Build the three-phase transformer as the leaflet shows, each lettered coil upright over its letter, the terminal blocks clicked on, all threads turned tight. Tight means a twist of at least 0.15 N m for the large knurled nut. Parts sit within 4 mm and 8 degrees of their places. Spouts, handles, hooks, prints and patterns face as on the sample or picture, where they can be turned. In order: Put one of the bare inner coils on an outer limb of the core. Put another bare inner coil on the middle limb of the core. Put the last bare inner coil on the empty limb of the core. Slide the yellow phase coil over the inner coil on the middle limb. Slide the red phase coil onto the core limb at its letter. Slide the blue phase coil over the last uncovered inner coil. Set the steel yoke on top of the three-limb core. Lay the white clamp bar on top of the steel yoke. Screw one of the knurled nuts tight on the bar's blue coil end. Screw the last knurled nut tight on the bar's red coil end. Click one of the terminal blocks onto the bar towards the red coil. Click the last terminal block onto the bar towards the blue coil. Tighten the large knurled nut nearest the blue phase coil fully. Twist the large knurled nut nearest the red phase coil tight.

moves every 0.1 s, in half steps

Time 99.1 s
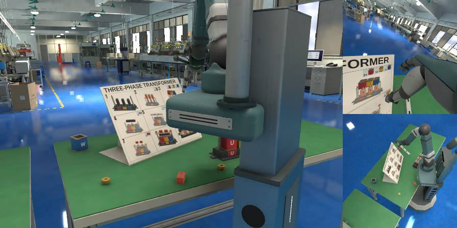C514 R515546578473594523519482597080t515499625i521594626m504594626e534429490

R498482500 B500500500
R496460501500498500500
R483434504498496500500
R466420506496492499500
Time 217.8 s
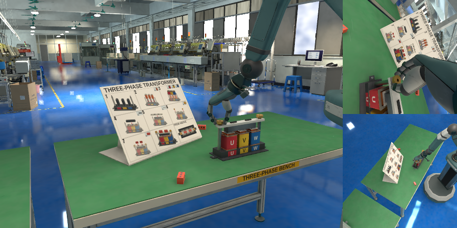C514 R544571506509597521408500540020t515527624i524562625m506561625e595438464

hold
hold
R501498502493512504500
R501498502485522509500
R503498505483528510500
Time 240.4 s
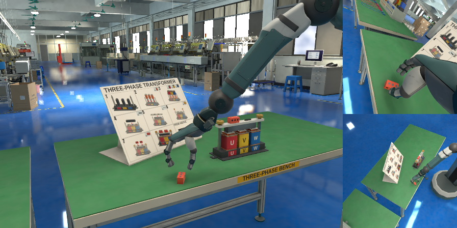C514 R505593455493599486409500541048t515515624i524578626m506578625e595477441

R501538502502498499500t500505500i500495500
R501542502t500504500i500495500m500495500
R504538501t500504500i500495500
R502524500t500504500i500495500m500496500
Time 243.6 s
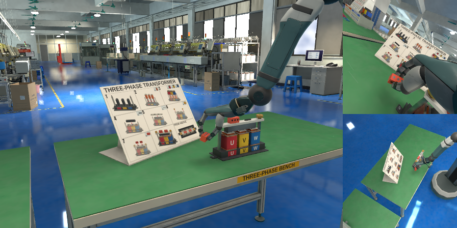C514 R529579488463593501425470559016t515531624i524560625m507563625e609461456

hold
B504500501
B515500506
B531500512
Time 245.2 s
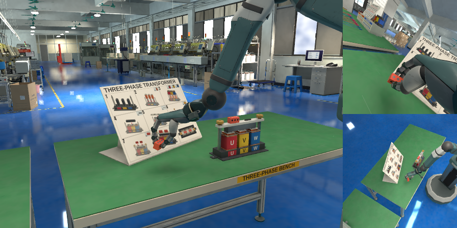C514 R488579471464593498420470552015t517531624i524560625m506562624e571461446

hold
R514492510500502500500
R529486522501506502500
R553474536501510504500
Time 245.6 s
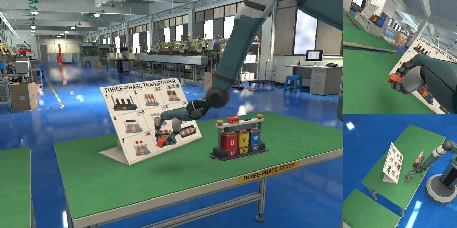C514 R492577473462593499422469554015t517531624i524560625m506562624e572460446

R569468546501512504500
R577462553503514505500t501524491i498486495
R583462554503516503500
R588460553501518502500
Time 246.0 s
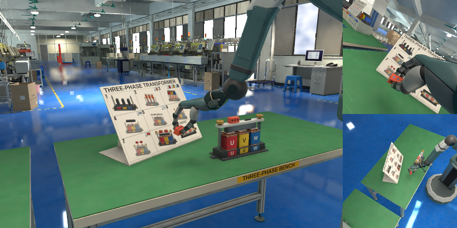C514 R508569484460591505429465561015t516531624i525559625m506562624e580452450

R590460552501518502500
R590462550502518500500
R590464550502518499500
R592464550500520498500
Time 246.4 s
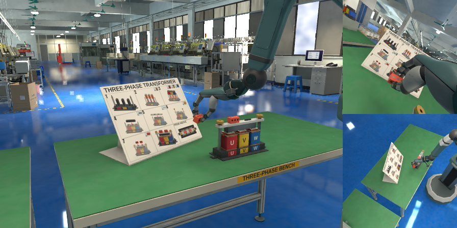C514 R526562494460591511437464569015t516531624i525559625m506562624e592443452

R593464548499520498500
R593466547497522495500
R593470548496522493500
R594474553492522490500
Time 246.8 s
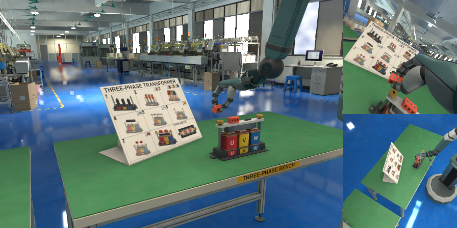C514 R545555503465593514447468579015t516531624i525559625m506562624e604436451

R593478557489524487500
R588486562484524483500
R585498565478524482500
R583512564476524481500
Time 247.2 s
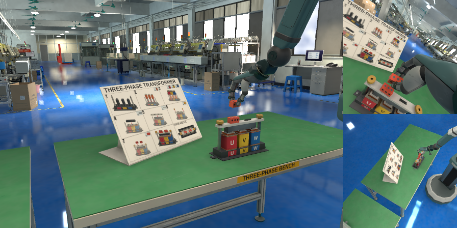C514 R563553514477597507459484590015t516531624i525559625m506562624e615431450

R582526558476522481500
R569544544479518484500
R552556532486512490500
R530552518493508494500
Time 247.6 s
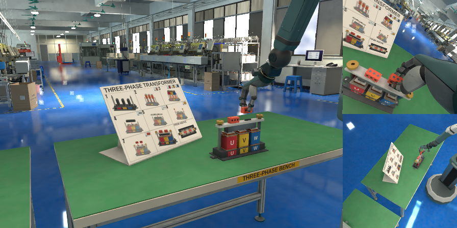C514 R575563522486599496469499595015t516531624i525559625m506562624e616434458

R516538508
R507520504
hold
hold
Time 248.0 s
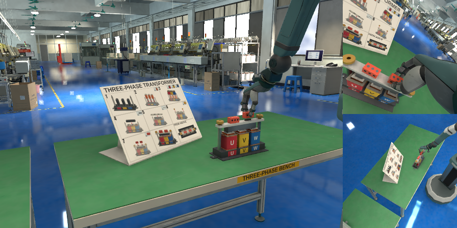C514 R576566522487599496470500595015t516531624i525559625m506562624e615437462

hold
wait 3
R498504500
R498510501
R498516501i496486494m499490496
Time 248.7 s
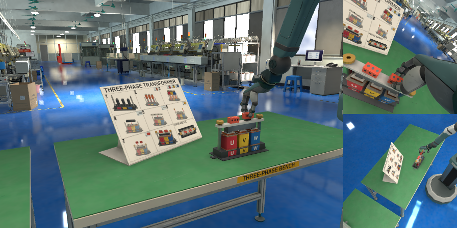C514 R576567522487599496469500595015t516531624i525559625m506562624e615437463

R500516500
R500510500
hold
hold
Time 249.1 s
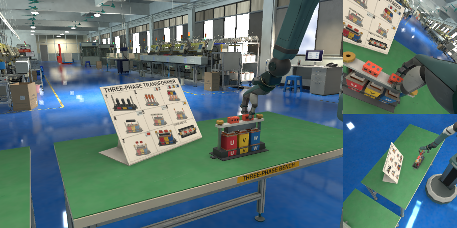C514 R576569522486599496469499595015t516531624i523560625m506562624e614439464

R500502500498500500500
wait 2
Rt502527490i498484494m500489496
R500506498t504537482i497479491m500484493
R500512498t504538481i497478490m500483492
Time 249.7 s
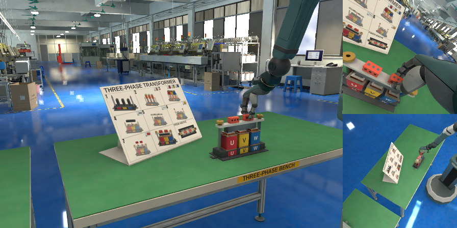C514 R576569522487599496470500595015t516531624i522559625m506562625e614439464

R500518500t505540480i497477490m499482492
R502522500t505539481m498483492
R502526500t505539480i498478491m497482491
R500530498t504540480i495479491
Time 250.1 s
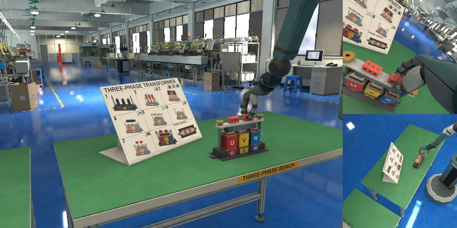C514 R576570523486599496470499595014t516531624i525558625m506561624e613439465

R500530498
R500530498
hold
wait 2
R504526499
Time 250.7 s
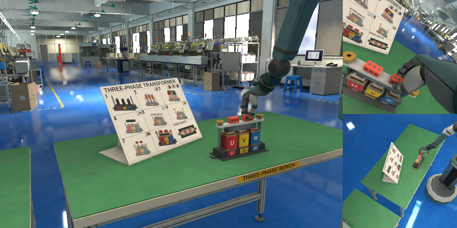C514 R575570522486599497469499595014t514531624i521559625m503561624e613440465

R504520499
R504516501
R504510499
R504504499
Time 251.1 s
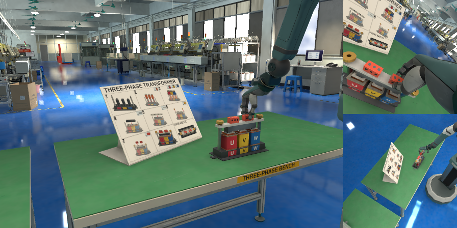C514 R575570522486599496469500595015t513531624i521559625m503561624e613439464

R504500501
R504498501
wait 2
Rt504526491i500486495m502488495
R504498501t501505499i500498499m501498499
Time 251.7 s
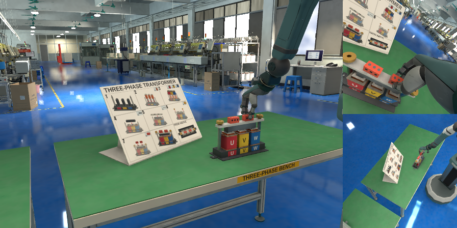C514 R575569522487599495469500595015t513531624i521559625m503562625e613439464

R504496501t500498500i500502500m499502500
R504494499t500497500i499504500m499504500
R504480501t500492500i499508500m499507500
R504464501500498498500t501486500i501516500m500515500
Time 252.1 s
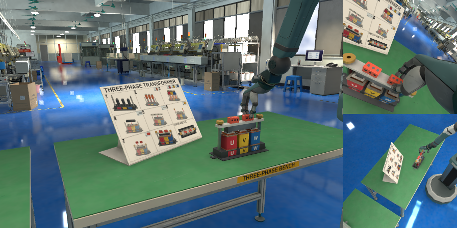C514 R576567522487599496469500595027t513525624i520566626m502568625e614438463

R508452502506490493500t501490500i502513500m503512500
R515452506509482488500t501495500i503507500m503505500
R520468509513478483500m503499500
R524490510513474481500i501499500m502498500
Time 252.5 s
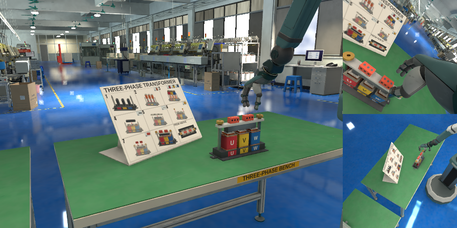C514 R580559524496600501458497590044t514517624i523576626m505576625e619433457

R524508510514472479500
R524520510514472479500
R526528511514474479500
R526532511514474479500
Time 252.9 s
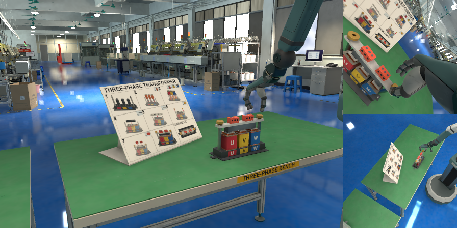C514 R584562526509599511442496582043t515517624i523576626m506576625e619434459

R526536511514474479500
R524536510511476480500
R518530509508482484500
R513520505507488489500
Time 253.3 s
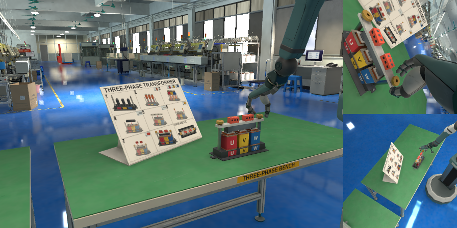C514 R589569528520596521430499571043t515517624i523576626m506576625e617438465

R506510501505494495500
hold
R500500500
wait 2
R500500502498500500500t501505500i500494500m500495500
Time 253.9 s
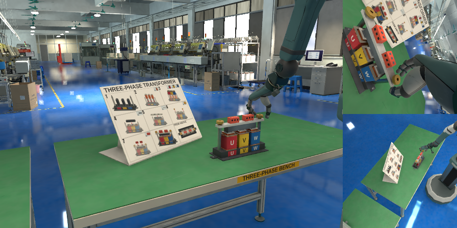C514 R590570529521595523428499569043t515518624i523575626m506575625e617439466

R498500501
Ri500494500m500495500
Rt500504500i500494500m500495500
Rt500504500i500494500m500495500
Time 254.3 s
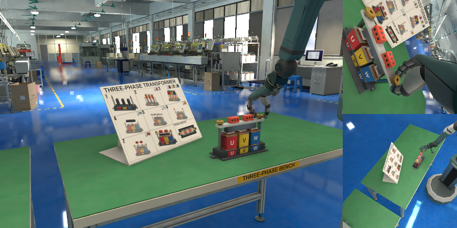C514 R590570529522595523428500569030t515523624i523567626m506569625e617439466

Rt500504500i500494500m500495500
Rt500504500i500494500m500495500
Rt500504500i500499499m500495500
Rt500499500m500495500
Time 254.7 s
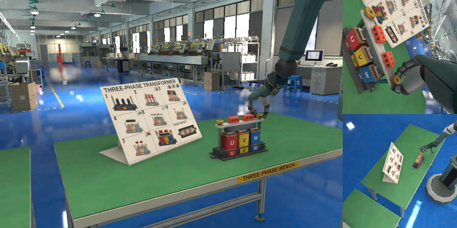C514 R590570529522595523428500569024t515526625i524565626m506564626e617439466

Rt500506499i500494498m500498499
Rt501517495i499487497m500493497
R500502498t502527491i498483496m499489495
Rt503531488i497481494m499487494
hold
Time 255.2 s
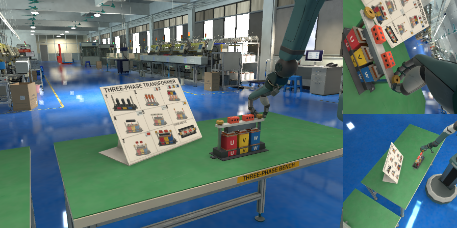C514 R590570529521595523428499569020t515528624i524563626m506562625e617439466

hold
R502502500492510506500
R501502502486522513500
R503500505483530516500
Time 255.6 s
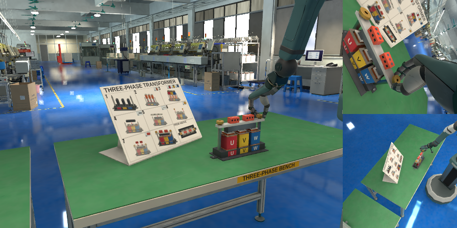C514 R590570529518597517433499574019t514528624i524562626m506562625e617439466

R503500505485532517500
R503500505487532517500
R503500503487532517500
R503500503489532518500
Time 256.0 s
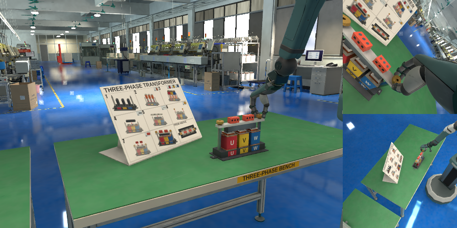C514 R590570529508600505451500587019t513528624i524562626m506561624e618439467

R503500503491530518500
R503500503493530519500
R504500501493532521500t507529489
R504500501495532521500
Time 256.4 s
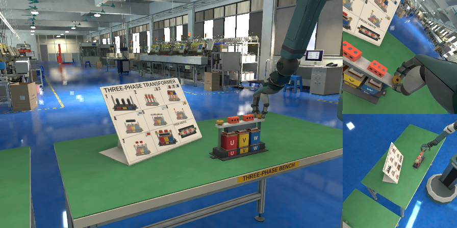C514 R590570529495600498471500596019t513528624i525562626m506561624e619439467

R504500501495532521500
R504500501497530522500
R504502499497528522500t508530488
R502502500498518514500
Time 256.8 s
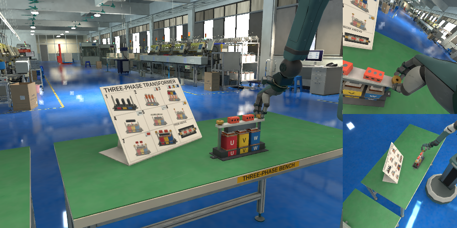C514 R591570529481598498489500599019t513528624i525562626m506561624e620439468

R500500500499508506500
R500500500
hold
hold
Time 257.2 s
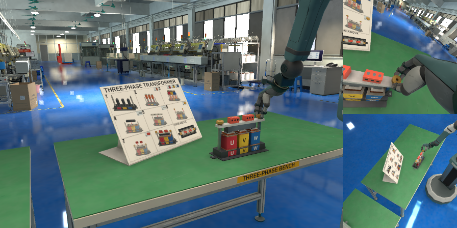C514 R591570529477597499495500600018t514528624i525562626m506561624e620439468

Rt506526491i497485494m500491496
R498498501500498498500t502511497i498494498m500496499
R496498501502486490500t499499500i500501500m500501500
R494500500503472480500t499497500i500503500m500503500
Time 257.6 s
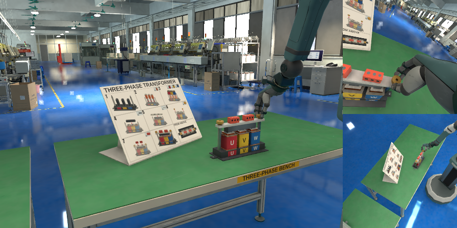C514 R591570529479598498492500600021t514527624i524563626m506561624e620439468

R494500500504466476500t500496500i500505500m500505500
R494500499504468476500t500493500i500511499m500511501
R494500499505470479500t501493500i499509499
R496500499507470481500t501497500i499505500m500505501
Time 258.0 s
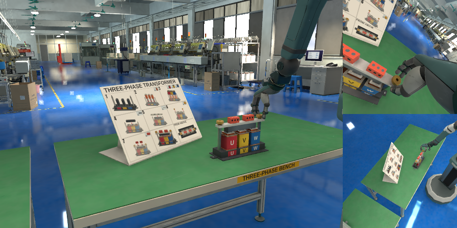C514 R590570529496600499469500595037t514520624i524572625m506571625e619439467

R497500497507470481500t501501500
R497500497509470482500t500502500i500499500m501500500
R495500497509472482500
R495500497511472482500
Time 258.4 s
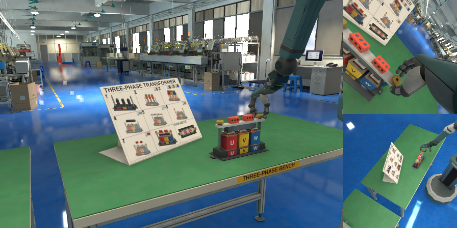C514 R590570529508600504452500588037t515521624i524573626m506572625e618439467

R497500497511470482500
R497502497512472485500
R499502498509482490500
hold
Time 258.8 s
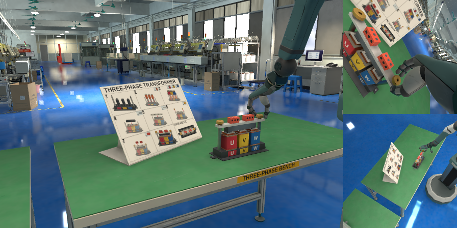C514 R590570529518597515435500576037t515521624i524572625m507572625e617439466

hold
hold
Rt500505500i500495500m500496500
hold
Ri500495500m500496500
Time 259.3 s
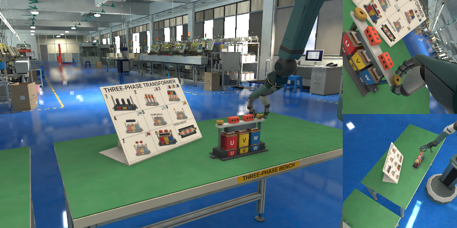C514 R590570529518597515435500576030t515524624i524569625m507570625e617439466

Rt500504500i500495500m500496500
Rt500504500i500495500m500496500
Rt500499500i500495500m500496500
Ri499500500m500496500
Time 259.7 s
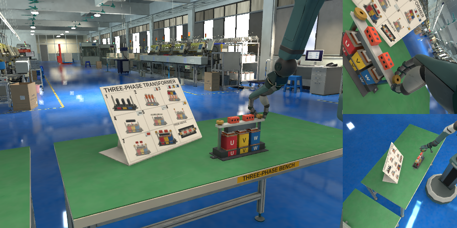C514 R590570529518597515435500576024t515525624i524564626m507565625e617439466

Rm500496501
Rt500501500i500498500m500501500
Rt501512497i500493498m499496498
Rt502519495i499489497m499493496
Rt501516496i499491497
R500498500t501517495i498490497m500493497
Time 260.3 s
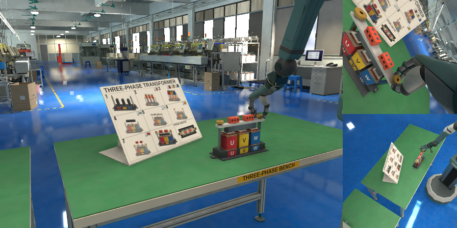C514 R590570529518597515435500576021t516528624i524563625m506563624e617439466

Rt501520494i498488496m500492497
Rt501521494
Rt502522493i498487496m500491496
hold
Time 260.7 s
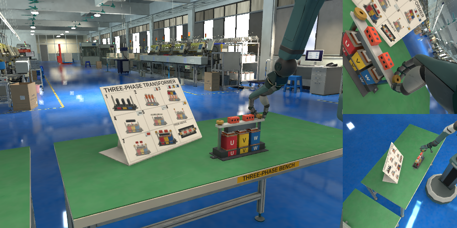C514 R590570529518597515435500576020t515528624i524563625m506563624e617439466

Rt502523492m500490496
R500498500500502502500t502524492i497486495m499490496
R500498500494512507500
R501498502491522512500t502525491
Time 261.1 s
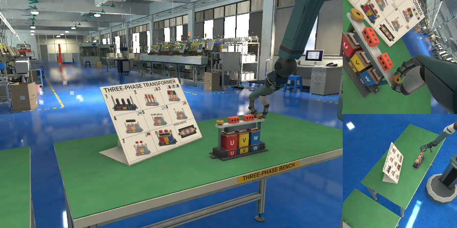C514 R590570529515598512439500579020t514528624i524563625m506562625e618439466

R503498503488528515500i498485495m500489495
R503498503489528518500t504526490
R503498503489528518500t506529489i497484494m500487494
R505498503491528518500
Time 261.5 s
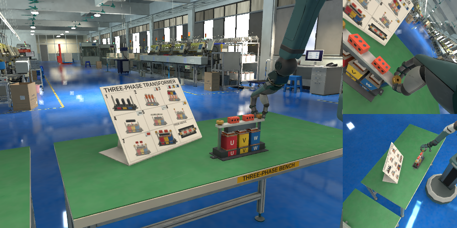C514 R590570529505600502456500590019t512528624i524562625m507563624e618439467

R505498503491528518500
R506498501493530519500t508529489
R506498501493530519500
R506500501495528519500t510530489m498487495
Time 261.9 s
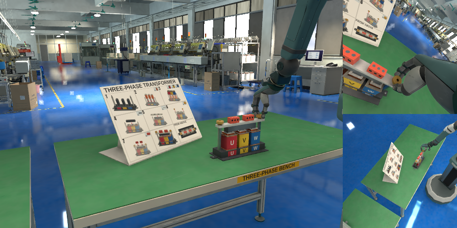C514 R590570529492600498475500597019t510528624i524561625m507563624e619439467

R506500500495528519500
R506500500497528520500
R506500501498518514500t512529488
hold
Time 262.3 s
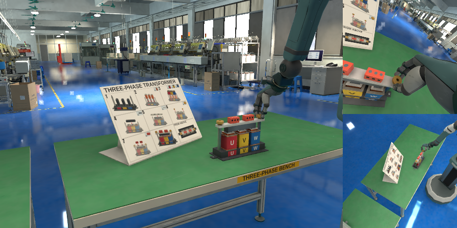C514 R590570529481598498489500599019t510529624i524562625m506563624e620439468

hold
R502498500t509523493i498488496m500490496
R502496500t503508499i499496499m500497499
Rt499499500i500501500m500501500
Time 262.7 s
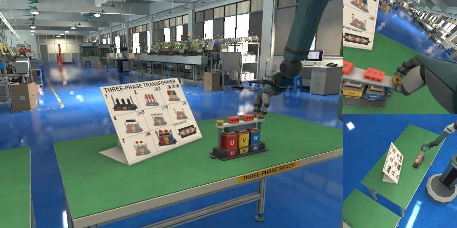C514 R590570529481598498490500599020t511528624i524562626m506563625e620439468

R502492500t499497500i500503500m500503500
R502478500t500496500i500505500m500505500
R495464503500498500500t502490500i500513499m500513500
R473458510501488494500t503491500i499511500m500510501
